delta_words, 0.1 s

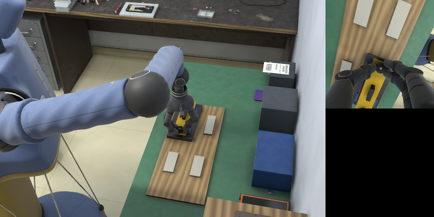R 4 1251 1250, 0 100 1, -100 0 -3, 18, tips 0 -20 176, 15 20 178, -15 20 178. Camera 2140, -4 68 74, 100 5 0

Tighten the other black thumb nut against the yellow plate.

R near 2 cw 25 close 15t500510496i500492497m500491497
